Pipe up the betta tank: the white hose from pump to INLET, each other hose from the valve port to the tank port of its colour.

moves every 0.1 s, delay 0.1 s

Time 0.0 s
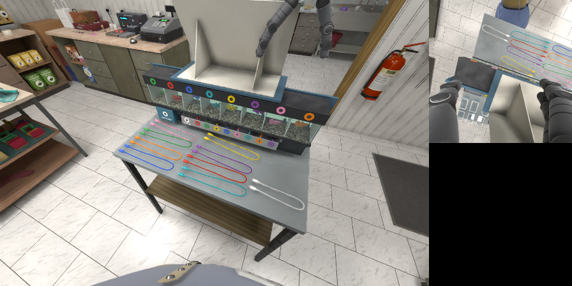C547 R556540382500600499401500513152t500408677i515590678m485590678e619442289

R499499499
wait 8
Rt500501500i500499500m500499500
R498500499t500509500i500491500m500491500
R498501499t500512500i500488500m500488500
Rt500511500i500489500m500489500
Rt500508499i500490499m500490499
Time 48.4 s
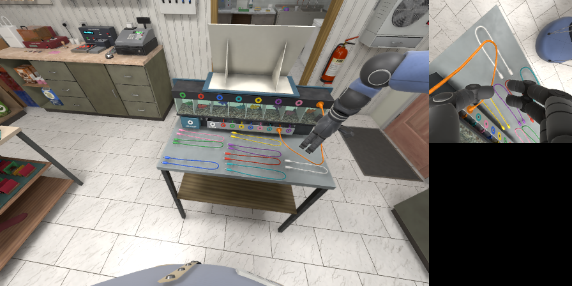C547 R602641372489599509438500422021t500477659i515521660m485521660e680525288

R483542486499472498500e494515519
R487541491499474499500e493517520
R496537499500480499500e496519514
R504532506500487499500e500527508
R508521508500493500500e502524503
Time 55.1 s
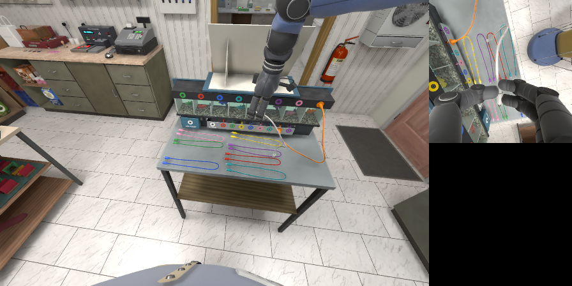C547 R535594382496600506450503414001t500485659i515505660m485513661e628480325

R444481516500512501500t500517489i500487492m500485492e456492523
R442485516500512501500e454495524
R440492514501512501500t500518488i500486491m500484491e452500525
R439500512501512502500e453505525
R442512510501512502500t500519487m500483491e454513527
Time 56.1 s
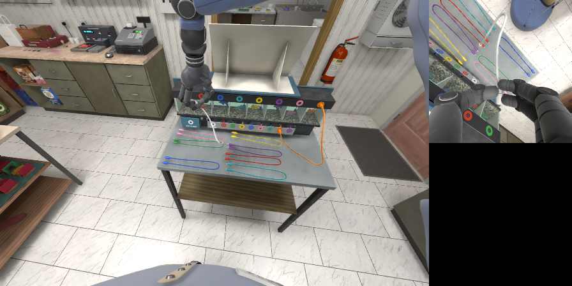C547 R477604400497600508414501450001t500485660i515504660m485512661e576491353

R477549528501520501500e469542522
R480550529501521501500e471544520
R483550530502521501500e471545518
R485551531502521500500e471547516
R487552530502520500500e470548514
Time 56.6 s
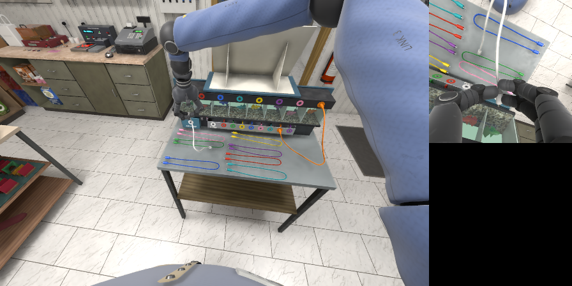C547 R466628414499600509402500483001t500485660i515504660m485512661e562508361

R488552529502518500500e470547511
R490550526502515500500e474542507
R493545522502512500500
R497533515501507500500
R501523509501503500500
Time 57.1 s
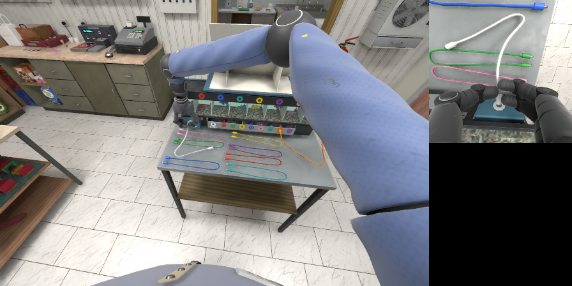C547 R459658429502600509401501516001t500485660i515504660m485512661e544534366

R502511504
hold
hold
hold
hold
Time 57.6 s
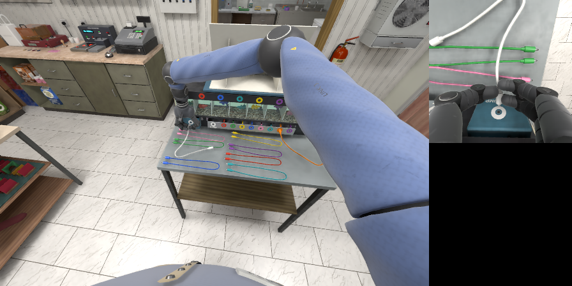C547 R460662431502599510402500517001t500485660i515504660m485512661e544537367

hold
hold
hold
R500499498
hold
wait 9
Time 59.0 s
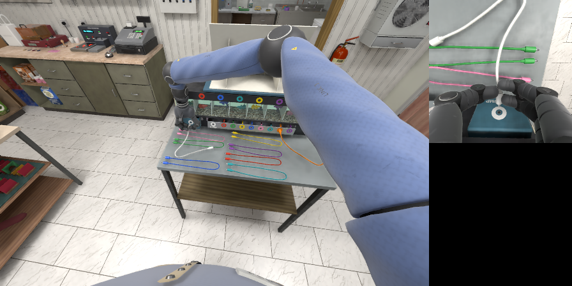C547 R460662431502599510401500517000t500485660i515504660m485512661e544537367

hold
hold
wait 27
R501498505
R502497510500499501500
R501498509
